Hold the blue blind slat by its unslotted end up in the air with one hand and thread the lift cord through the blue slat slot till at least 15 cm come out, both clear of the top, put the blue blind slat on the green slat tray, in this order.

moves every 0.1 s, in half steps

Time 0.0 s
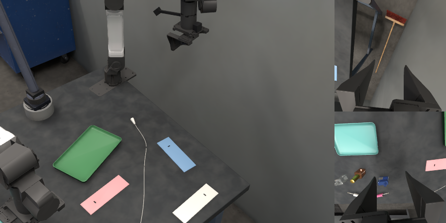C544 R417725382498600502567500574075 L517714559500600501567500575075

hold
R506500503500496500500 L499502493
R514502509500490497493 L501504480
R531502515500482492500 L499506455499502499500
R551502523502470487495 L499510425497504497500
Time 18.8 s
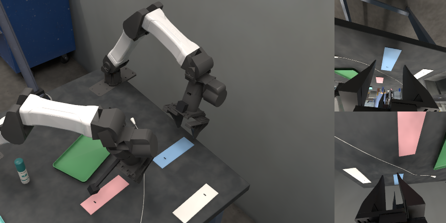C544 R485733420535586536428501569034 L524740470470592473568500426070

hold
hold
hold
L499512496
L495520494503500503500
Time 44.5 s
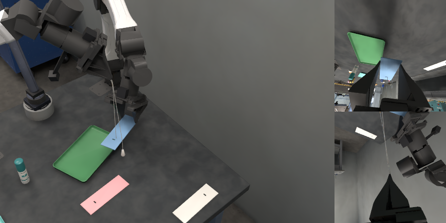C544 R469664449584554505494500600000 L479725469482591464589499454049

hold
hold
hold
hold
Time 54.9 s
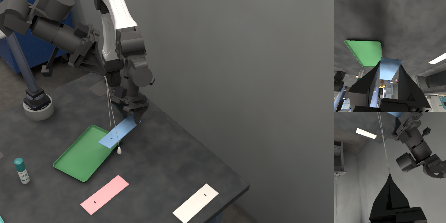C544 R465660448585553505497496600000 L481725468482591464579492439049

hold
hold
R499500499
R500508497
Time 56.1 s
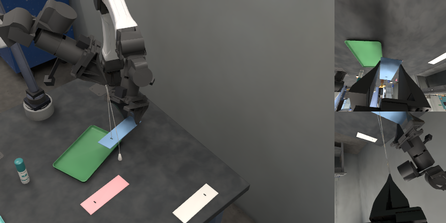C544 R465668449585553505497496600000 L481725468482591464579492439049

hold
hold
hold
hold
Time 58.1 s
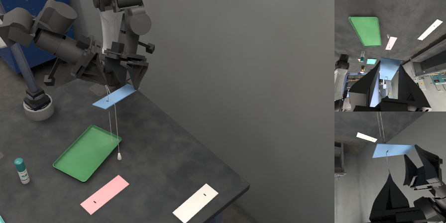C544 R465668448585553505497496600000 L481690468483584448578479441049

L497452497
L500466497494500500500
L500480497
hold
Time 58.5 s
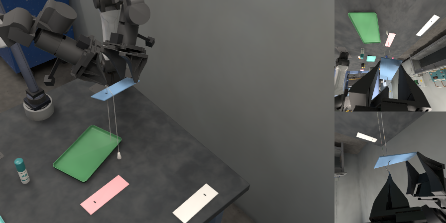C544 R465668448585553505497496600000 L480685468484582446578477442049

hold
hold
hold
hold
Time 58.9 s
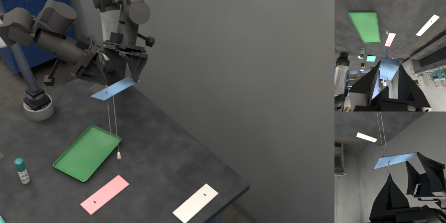C544 R465668448585553505497496600000 L480684468484582445578477442049

hold
hold
hold
hold
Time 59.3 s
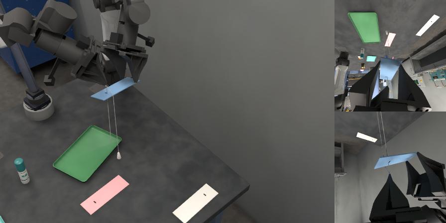C544 R465668448585553505497496600000 L480684468484582445578477442049

hold
hold
hold
hold
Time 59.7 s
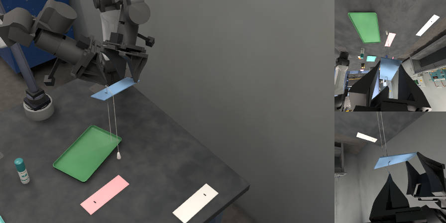C544 R465668448585553505497496600000 L480684468484582445578477442049

hold
hold
hold
hold
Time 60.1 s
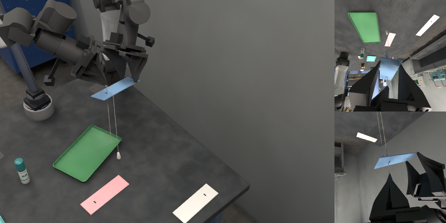C544 R465668448585553505497496600000 L480684468484582445578477442049

hold
hold
hold
hold
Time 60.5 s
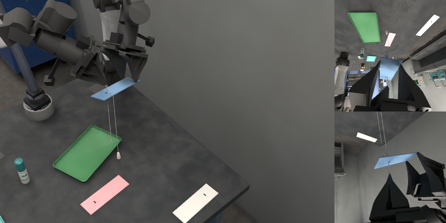C544 R465668448585553505497496600000 L480684468484582445578477442049

hold
hold
hold
hold
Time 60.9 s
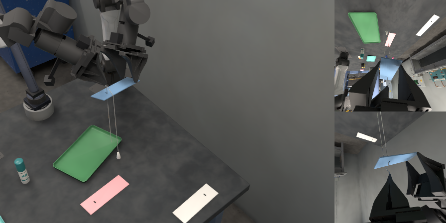C544 R465668448585553505497496600000 L480684468484582445578477442049

hold
hold
hold
hold
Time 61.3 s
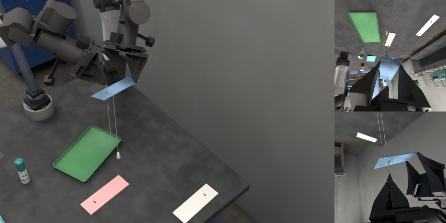C544 R465668448585553505497496600000 L480684468484582445578477442049

hold
hold
hold
hold
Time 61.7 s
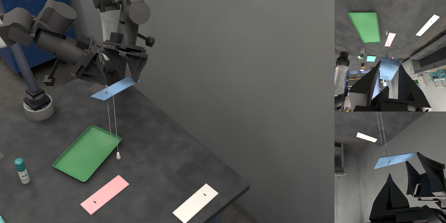C544 R465668448585553505497496600000 L480684468484582445578477442049

hold
hold
R497508497500500500500 L497506494501500501500
R494524497 L495520494504498502500
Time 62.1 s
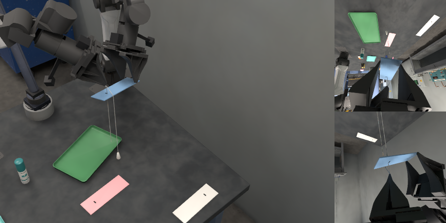C544 R465668448585553505497496600000 L480685468484582446578477442049

R490550498499502501500 L490544495508496503500
R487574498498502504500 L485568498513496505500
R485600495498504507500 L479590501517494506500
R482616495498504507500 L474600505520494506500
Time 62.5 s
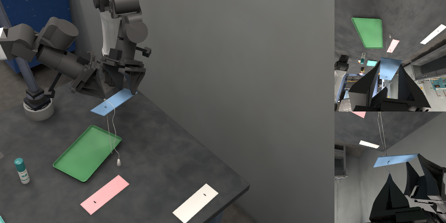C544 R463680448583555504498497600000 L478695467483586452580483442049

R476624495498504507500 L469604504518494505500
R470624495498504507500 L463602501515494505500
R465620494497504506500 L458596498513496505500
R461612493497504506500 L454592494511496503500
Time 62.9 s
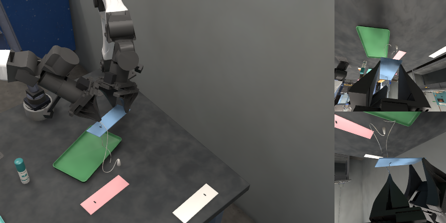C544 R458704447580559501500498600000 L472715468481590461582493444049

R456606494498502504500 L451590494511496503500
R454602494500502506500 L451594494511496503500
R451602494500504506500 L449596495511498503500
R452602495498504507500 L451594497508498503500
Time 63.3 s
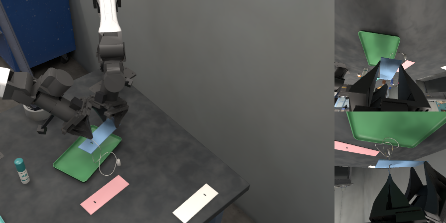C544 R451721446578562499502499600000 L463731467480592467583498445049

R459590494 L458582496508498503500
R468574494498502504500 L468568497
R475556496 L475556496504498502500
R479546498 L482548498
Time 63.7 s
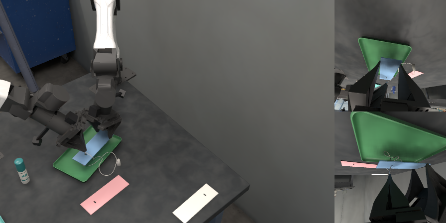C544 R445734445576565498503500600000 L458742467480593470584501446049

R483542499 L485544498
R484540501500500500528 L487542498
R489536500 L489538497
R490532498 L492532497
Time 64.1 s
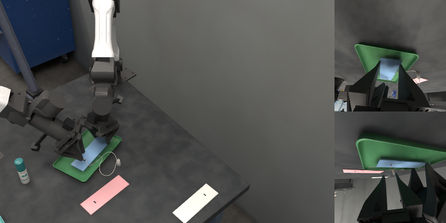C544 R443740445577564498503500600028 L456749466479593470584501446049

R492524500 L496520498
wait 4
L498508504
hold
hold
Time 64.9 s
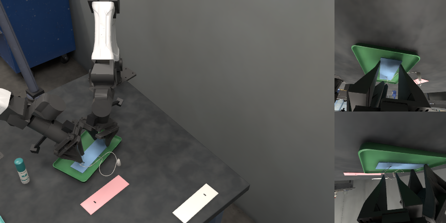C544 R442742445577564498503500600028 L456750465479593469584501446049

hold
hold
hold
hold
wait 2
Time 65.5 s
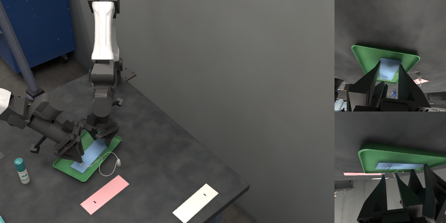C544 R442742445577564498503500600028 L456750465479593469584501446049

hold
hold
hold
hold
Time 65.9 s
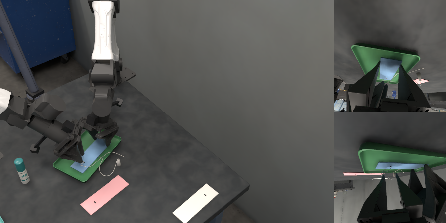C544 R442742445577564498503500600028 L456750465479593469584501446049

hold
hold
hold
hold
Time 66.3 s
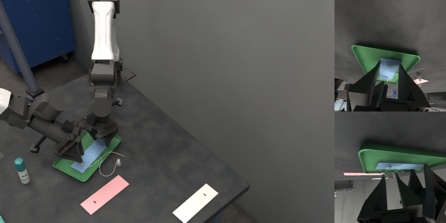C544 R442742445577564498503500600028 L456750465479593469584501446049

hold
hold
hold
hold
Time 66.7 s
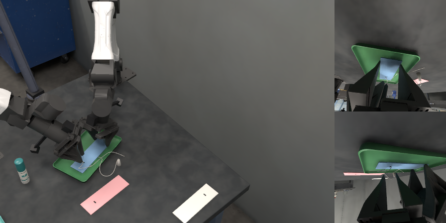C544 R442742445577564498503500600028 L456750465479593469584501446049

hold
hold
hold
hold
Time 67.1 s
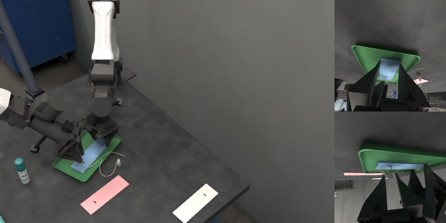C544 R442742445577564498503500600028 L456750465479593469584501446049

hold
hold
hold
hold
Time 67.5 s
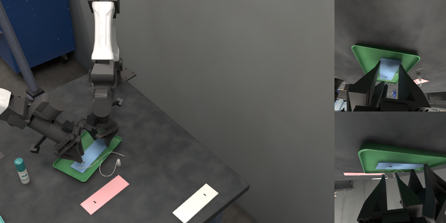C544 R442742445577564498503500600028 L456750465479593469584501446049

hold
hold
hold
hold
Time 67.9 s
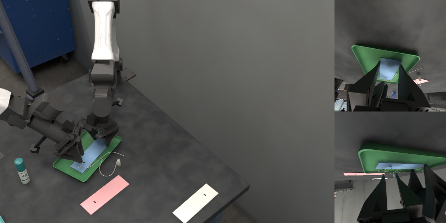C544 R442742445577564498503500600028 L456750465479593469584501446049

hold
hold
hold
hold
hold
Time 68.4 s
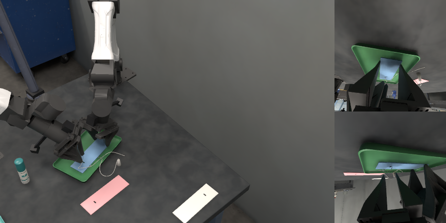C544 R442742445577564498503500600028 L456750465479593469584501446049

hold
hold
hold
hold
hold
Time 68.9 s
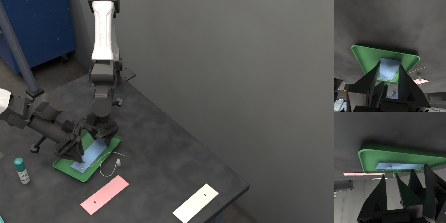C544 R442742445577564498503500600028 L456750466479593469584501446049

hold
hold
hold
hold
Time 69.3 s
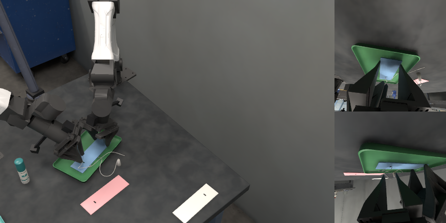C544 R442742445577564498503500600028 L456750466479593469584501446049

hold
hold
hold
hold
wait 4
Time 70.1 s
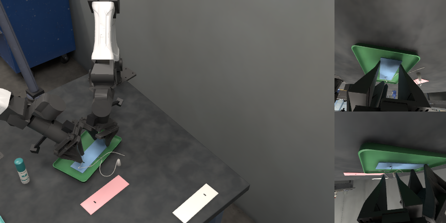C544 R442742445577564498503500600028 L456750466479593469584501446049

hold
hold
hold
hold
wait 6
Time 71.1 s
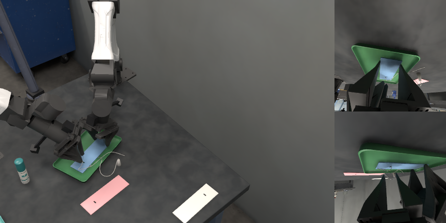C544 R442742445577564498503500600028 L456750466479593469584501446049

hold
hold
hold
hold
hold
